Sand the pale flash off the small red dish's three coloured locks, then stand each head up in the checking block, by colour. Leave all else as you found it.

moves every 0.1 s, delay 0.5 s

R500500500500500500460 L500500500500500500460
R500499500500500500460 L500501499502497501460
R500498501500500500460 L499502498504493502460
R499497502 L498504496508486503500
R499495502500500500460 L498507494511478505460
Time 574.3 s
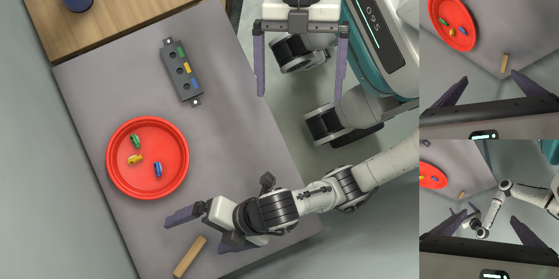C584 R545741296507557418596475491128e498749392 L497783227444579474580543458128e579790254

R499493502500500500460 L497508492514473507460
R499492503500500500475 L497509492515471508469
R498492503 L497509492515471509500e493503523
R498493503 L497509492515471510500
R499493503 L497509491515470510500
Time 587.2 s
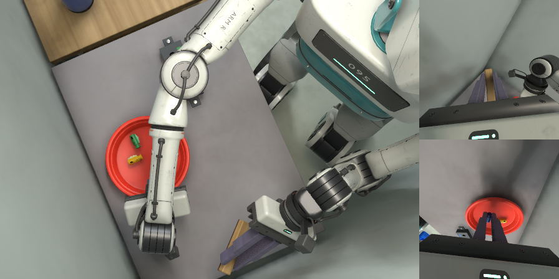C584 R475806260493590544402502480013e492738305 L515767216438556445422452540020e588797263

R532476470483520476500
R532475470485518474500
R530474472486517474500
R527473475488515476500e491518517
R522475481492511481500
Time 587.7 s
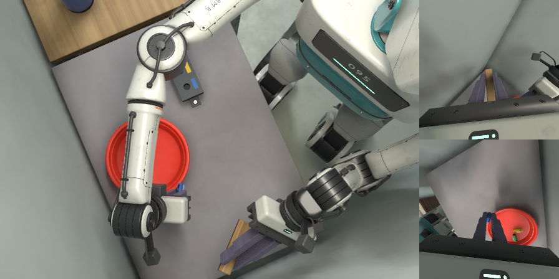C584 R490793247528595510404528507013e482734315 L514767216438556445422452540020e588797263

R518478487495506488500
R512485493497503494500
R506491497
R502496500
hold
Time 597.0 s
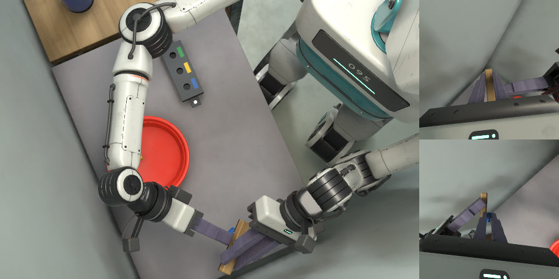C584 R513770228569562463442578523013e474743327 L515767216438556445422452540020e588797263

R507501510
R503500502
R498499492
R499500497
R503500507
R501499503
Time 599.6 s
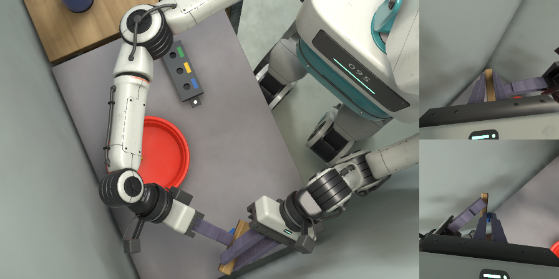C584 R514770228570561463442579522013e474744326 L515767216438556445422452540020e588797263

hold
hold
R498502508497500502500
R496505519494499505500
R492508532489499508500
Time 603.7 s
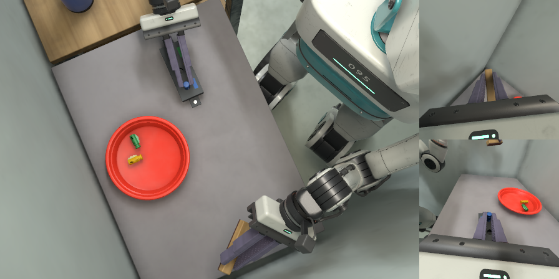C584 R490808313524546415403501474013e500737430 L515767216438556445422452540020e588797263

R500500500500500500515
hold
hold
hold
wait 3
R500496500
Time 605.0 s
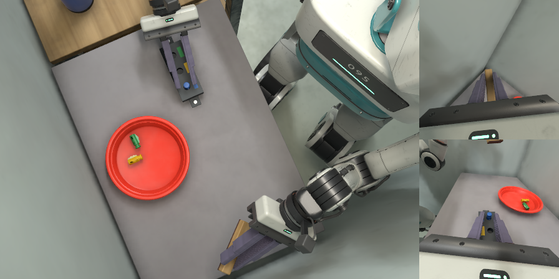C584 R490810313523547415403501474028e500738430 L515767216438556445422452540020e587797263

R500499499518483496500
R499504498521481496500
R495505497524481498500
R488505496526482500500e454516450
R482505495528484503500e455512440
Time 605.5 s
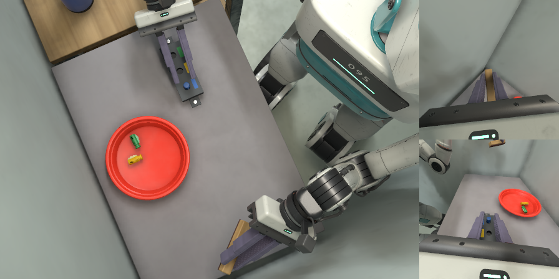C584 R490802315527552419405503470028e501734431 L515767216438556445422452540020e587797263

R477504494529486507500
R473503490529488511500
R471503484528490515500
R470503478527492519500
R470502473526494522500
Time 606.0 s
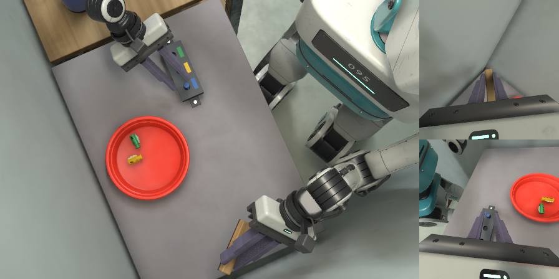C584 R487803314551576460420525446028e479739410 L515767216438556445422452540020e588797263

R474501467524495524500e504482416 Le500500499
R480500461520497527500e515471415
R484498458517498530500e526471420
R488497457514498530500e535483424
R492497463510499525500e535495440
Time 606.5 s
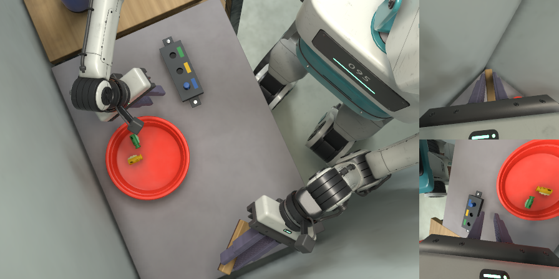C584 R471805305530593520423536448028e464741370 L515767216438556445422452540020e588797263

R494499474506499518500e528501459
R496500487503499510500e516501480
R498500495e505501495
hold
hold
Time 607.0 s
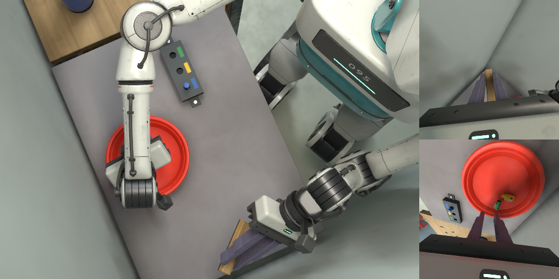C584 R463804283482584551412510453028e475730325 L515767216438556445422452540020e588797263

hold
hold
R500505501
R499510502
R498515503
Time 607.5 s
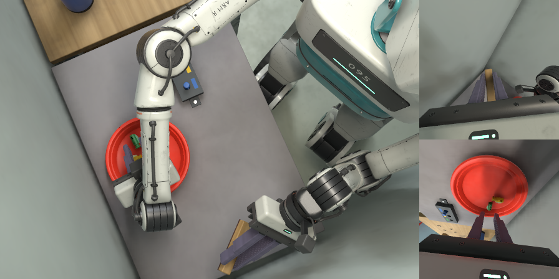C584 R461803277471579555412500453028e483731313 L514767216438556445422452540020e588797263

R498518504
R499517503
R500514501
R500510500
R500506500
R500503500
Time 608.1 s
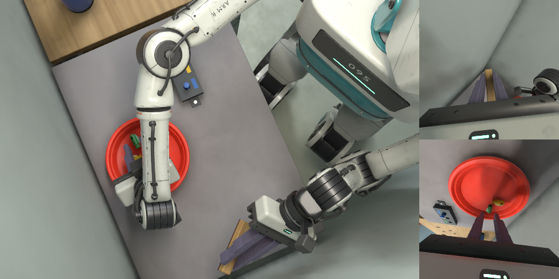C584 R461806278472579554412501453028e483733313 L515767216438556445422452540020e588797263

hold
hold
R500500500500500501472
hold
hold
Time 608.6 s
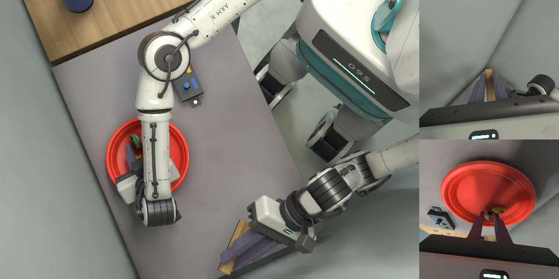C584 R461814279472579555412501453028e483737313 L515767216438556445422452540020e588797263

hold
hold
hold
hold
hold
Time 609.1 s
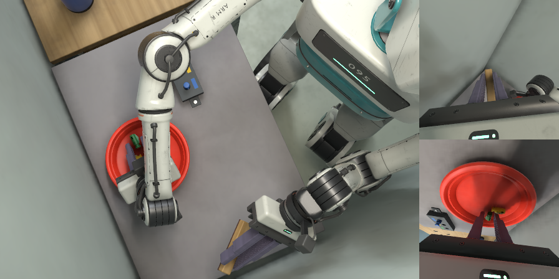C584 R461814279471579555412500453025e483737313 L515767216438556445422452540020e588797263

R500495500
R500489500
R501481499499501499500
R504475496497503498500e498483504
R511475489492506496500
R518479482487510493500
R525483475483515490500
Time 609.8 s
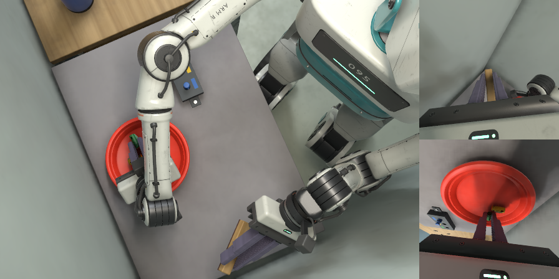C584 R461813279471579554412500453013e483737313 L514767216438556445422452540020e588797263

R530486470480519487500
R533486468480520485500e492495512
R533485467481521483500
R533484466482521482500
R533484466484521480500
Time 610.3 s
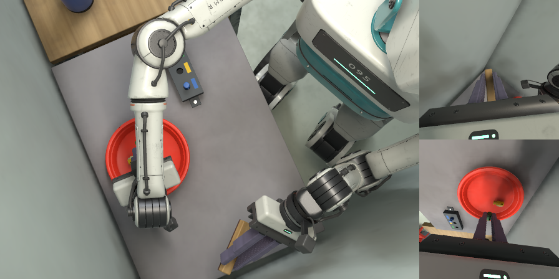C584 R467801273484588544407501464013e481729316 L515767216438556445422452540020e588797263

R533482467486520479500
R532481467487520478500e492512512
R532481467488519476500e493514512
R531480467489518475500e494518509
R529480469492516476500e497520507
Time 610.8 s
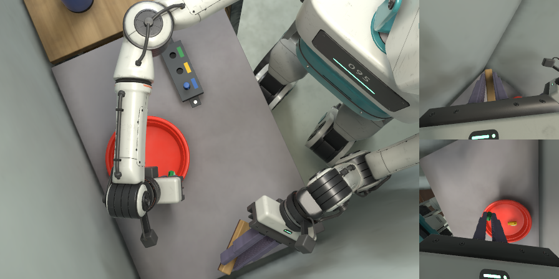C584 R485792255524597509403524498013e477728323 L515767216438556445422452540020e588797263

R527478473493514478500e497516505
R523480480495510483500
R517482488497506489500
R511486494
R505491498
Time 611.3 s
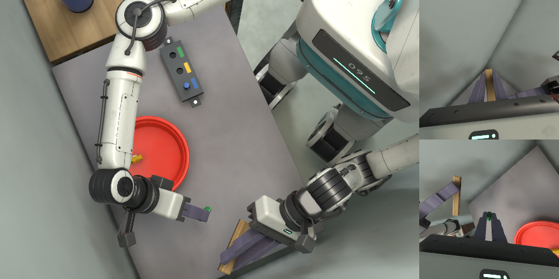C584 R503781237560576475427565521013e473736328 L514767216438556445422452540020e588797263

R502496499
hold
hold
hold
R501499501
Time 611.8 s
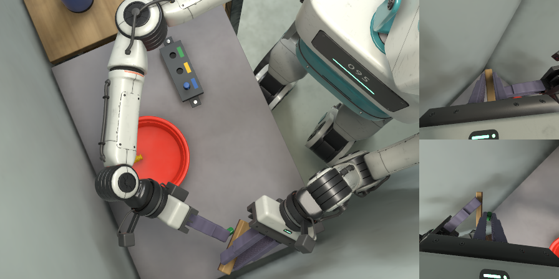C584 R512772229571559462446581525013e472740329 L515767216438556445422452540020e587797263

R501498500500500499500
R501496500
R502496500500499500500
R503496500500499500500
R502497500
hold
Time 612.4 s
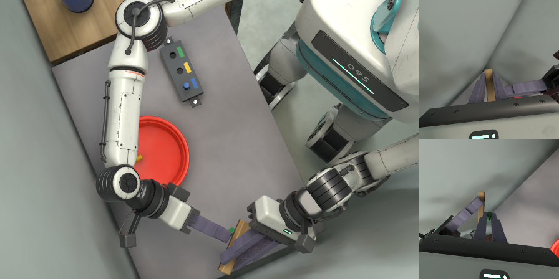C584 R513771229571559462446581525013e472740329 L515767216438556445422452540020e587797263

hold
hold
R505500505
R507500509
R503499501
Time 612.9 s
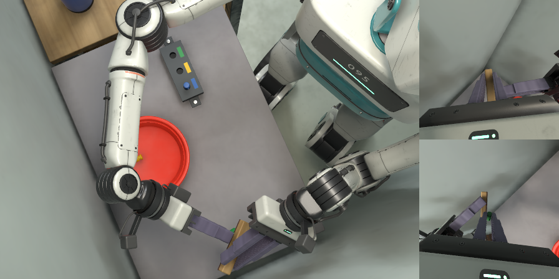C584 R514769229572559463447581525013e473739329 L515767216438556445422452540020e587797263

R497498491
R500499497
R504500507
R502498502
R497498492
R500499497
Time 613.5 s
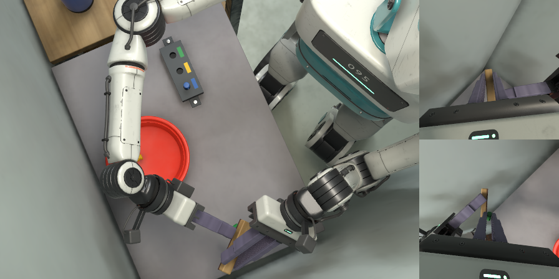C584 R515770231572559463446581525013e472740330 L515767216438556445422452540020e587797263

R504500507
R502498502
R497498492
R500499497e501497496
R504500507e495496509
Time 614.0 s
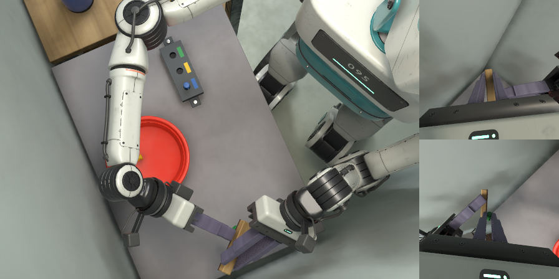C584 R515770230572559464446581525013e473740329 L515767216438556445422452540021e587797263

R502498502e499497502
R497498492e504499490
R499499497
R504500507
R501498502
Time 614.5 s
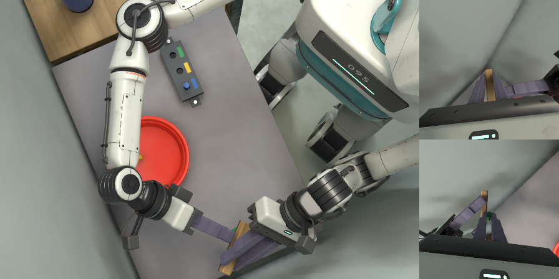C584 R515770230572559463446581525013e472740329 L515767216438556445422452540021e587797263

R496498491
R492503489
R491508495
R490513501
R491514501
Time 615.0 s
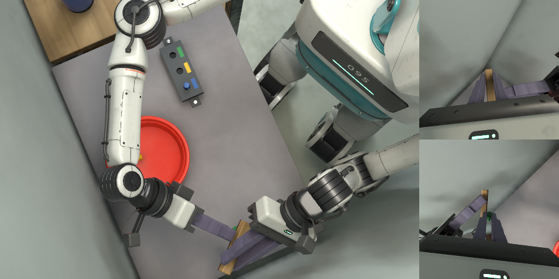C584 R515770231572559463446581525013e472739331 L515767217438556445422452540021e587797263

R494510501
R497506501
hold
hold
hold
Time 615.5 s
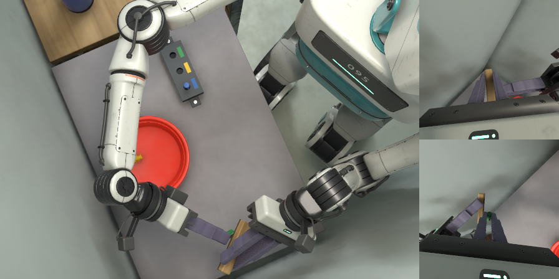C584 R512772229572558463447581524013e473741328 L514767216438556445422452540021e587797263

R502497500501501499500
R505493500503501499500
R507489501504501499500
R509487501503502498500
R507489501502502499500
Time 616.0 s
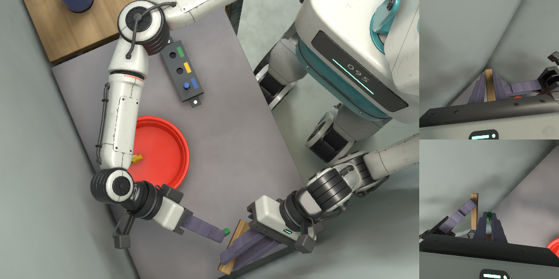C584 R510775229572559463447581525013e473742328 L515767216438556445422452540021e587797263

R504492500501501499500
R503496499
hold
R501498500
hold
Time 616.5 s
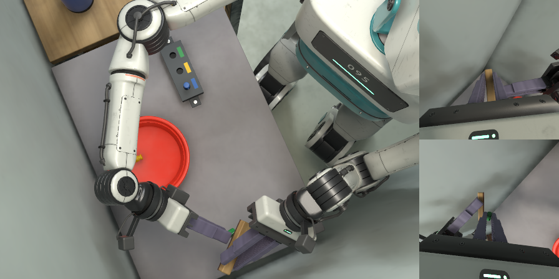C584 R513770229572559464449581530013e473740328 L515767216438556445422452540021e587797263

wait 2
R499499496
R499500494
R503501501
R506501509e493497511
R502499503e498496502
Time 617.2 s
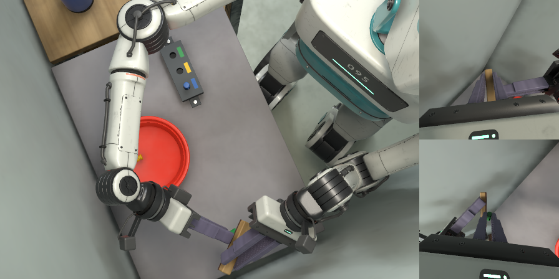C584 R514769229572559464449581531013e473739328 L515767216438556445422452540021e587797263

R496498493e505497490
R499500497e501500496
R504500507e495501508
R502499503e499500502
R497498493e504499490
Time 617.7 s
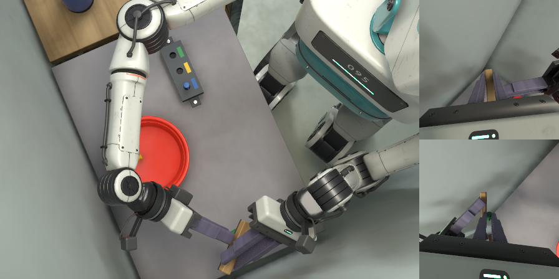C584 R515769230572559464450581531013e473739329 L515767217438556445422452540021e587797263

R500500497e502501497
R504500507
R502498503
R497498493
R500499497
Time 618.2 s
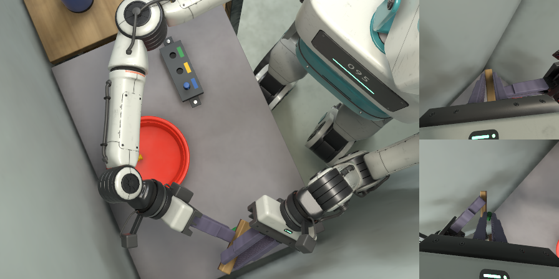C584 R515769230572559464450581531013e473738328 L515766217438556445422452540021e587797263

R504500507
R502498503
R497498493
R500499497
R504500508
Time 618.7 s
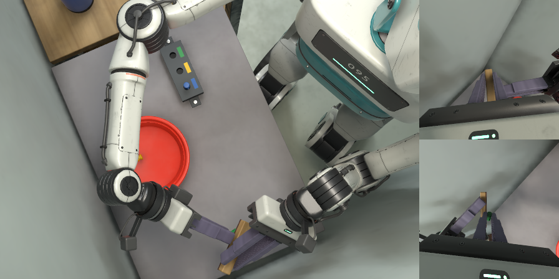C584 R514769228572559464450581531013e474738327 L515767216438556445422452540021e587797263

R502504511
R497509505
R492515502
R492515502
R494510502
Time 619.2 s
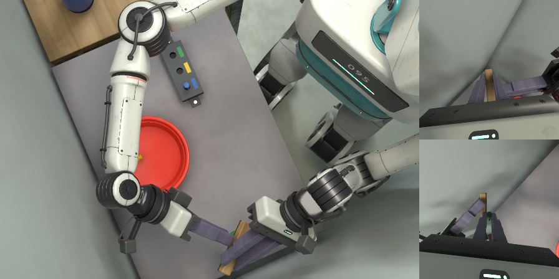C584 R514769228572559464449580531013e473739327 L515767216438556445422452540021e587797263

R497505501
hold
R500501500
hold
hold
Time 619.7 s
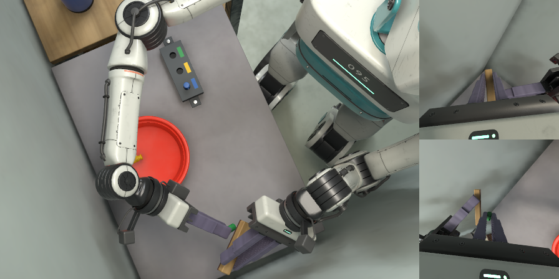C584 R513774231573558464450581531013e472742330 L514767216438556445422452540021e588797263

R498502509498500502500
R495504520496499505500e489497526
R490506533492499508500
R487509544490498510500
R486511553488497512500
R485512556488497514500
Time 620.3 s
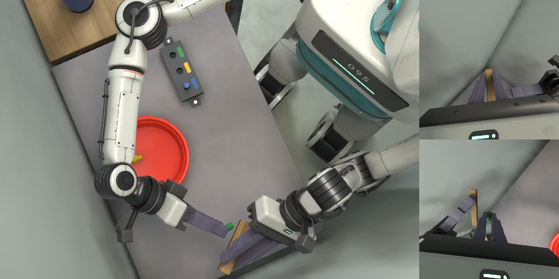C584 R512776232573559464450581531013e472743330 L515767216438556445422452540021e588797263

R485512556488497514500e502500571
R485511556488496514500e509496571
R484512556488496515500
R484513556489496515500
R484511556490497515500
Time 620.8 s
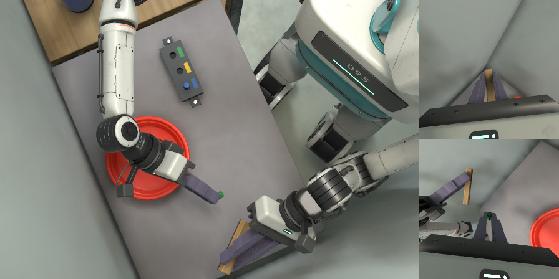C584 R506780251563563455436575517013e464744356 L514767216438556445422452540021e587797263

R484511555490497516500
R484511556490496516500
R484511556490496516500e550481553
R483511556490497517500e554484545
R483511555490497517500e555489537
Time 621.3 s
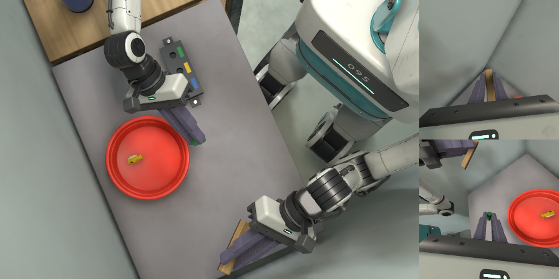C584 R497786282548566442417556496013e471742396 L514767216438556445422452540021e588797263

R485513551492497515500e551494530
R487515545493497514500e542501520
R491518531495497510500e527505512
R495521517498499506500
R497518507
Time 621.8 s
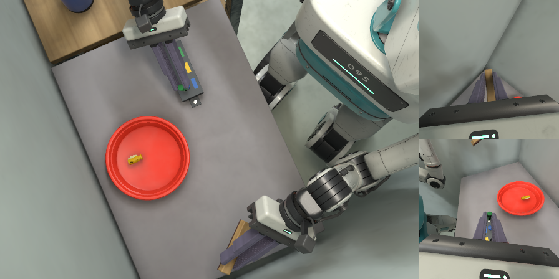C584 R488792312531565431405526483013e496733427 L514767216438556445422452540021e588797263

R499512502
R500507500
hold
hold
hold
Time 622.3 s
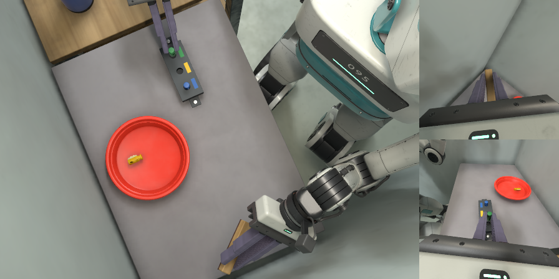C584 R482801332520562424403503477013e515734437 L515767216438556445422452540021e587797263

R500500500499500500500
R500501500496500499500
R500502500496500499500
R500504500
R500506500
R500505499
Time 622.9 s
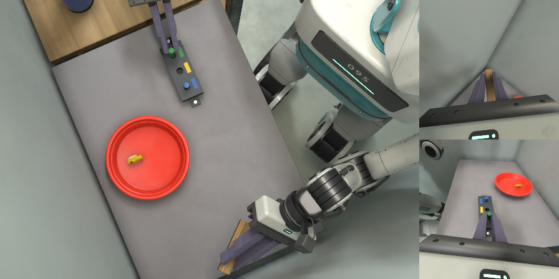C584 R481805333519562424403503478013e514734437 L515767216438556445422452540021e587797263

R500505500
R500505500
R500504500
R500504500
R500504500
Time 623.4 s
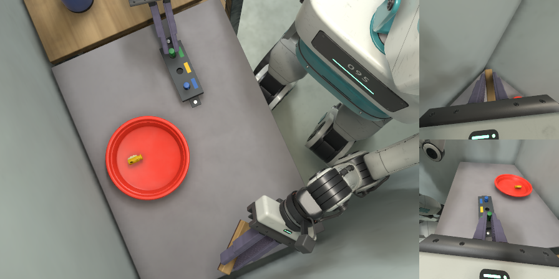C584 R481806333520559422403503477013e514736437 L515767216438556445422452540021e587797263

R500503500
hold
hold
R500500500500500500515
hold
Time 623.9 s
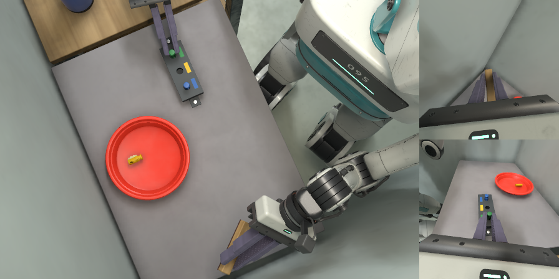C584 R481809333520559422403503477013e513736436 L515767216438556445422452540021e587797263

hold
hold
R500499500
R500495501
R499490503
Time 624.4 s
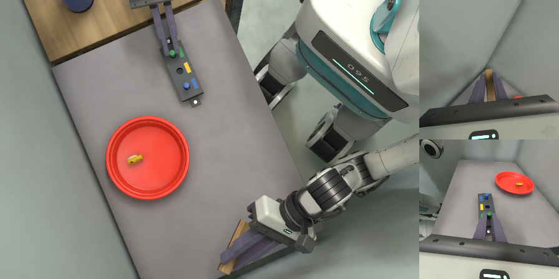C584 R481810333520559422403503477015e513737436 L515767216438556445422452540021e587797263

R500484504501498501500
R501481504503496503500
R503486503506491506500
R504494502510485510500
R506501500514479512500
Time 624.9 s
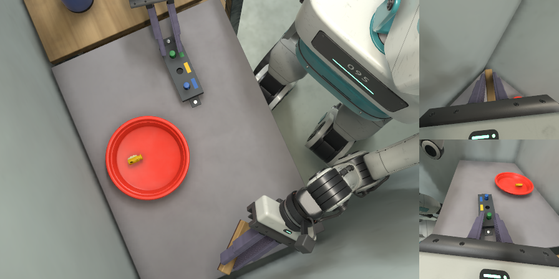C584 R481808333520559422403503477028e513736436 L514767216438556445422452540021e587797263

R507506499515475512500
R505507498515474512500
R500506497514475513500
R493505496513475516500
R486504494513476519500
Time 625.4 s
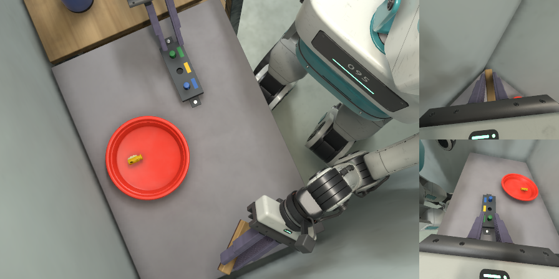C584 R483802335525570434408495460028e513733436 L515767216438556445422452540021e587797263

R481503491513476520500
R479502488512477520500
R477501481511478521500
R476500474509478522500
R474500466506479524500e472508454
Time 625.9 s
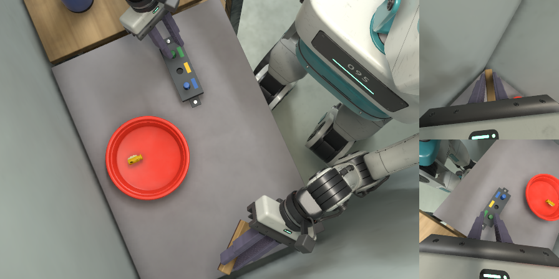C584 R482805334526592469440490420028e494734425 L515767216438556445422452540021e587797263

R473500459504479526500e477509453
R477498453503480526500e479509450
R484499449501482525500e484512448
R490497444498483526500e488512449
R499497440495483525500
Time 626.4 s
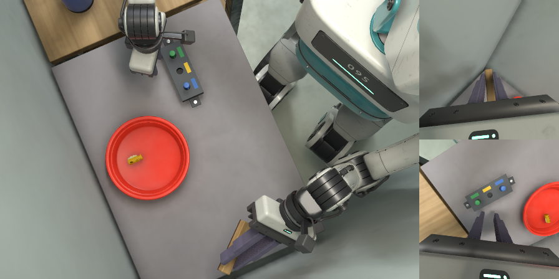C584 R471806325498600493480493402028e475741405 L515767216438556445422452540021e587797263

R503497440495484524500
R504497443495486522500
R504497456496490517500
R503498472498494512500
R501499486499497506500
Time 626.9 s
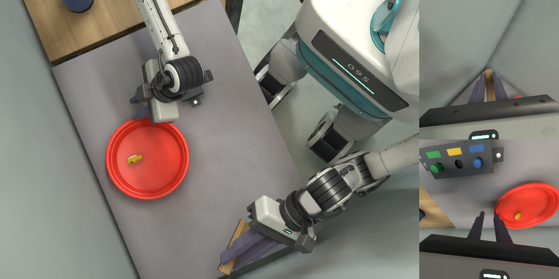C584 R461805295451586485522496403028e465746377 L515767216438556445422452540021e587797263

hold
hold
hold
hold
hold
